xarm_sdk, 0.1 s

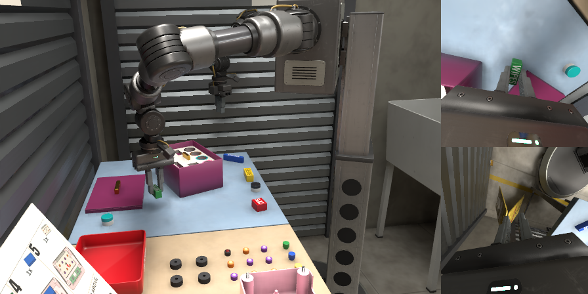R 461 -280 133, 0 0 -100, -84 54 0, 19. L 435 411 64, 0 0 -100, 67 74 0, 19. Base. Camera -83 1327 553, 30 -89 -33, -95 -31 -2
right.set_servo_cartesian([461.3, -279.9, 132.5, -179.9, 0.0, -122.8])
right.set_gripper_position(145)
left.set_servo_cartesian([434.9, 411.3, 64.3, 179.9, 0.1, 137.9])
left.set_gripper_position(148)
base.move(0.0, 0.0, 0.0)

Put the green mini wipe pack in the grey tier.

right.set_servo_cartesian([461.2, -280.4, 132.4, -179.9, 0.0, -122.8])
left.set_servo_cartesian([438.7, 383.5, 105.9, 178.9, 0.5, 137.4])
left.set_gripper_position(120)
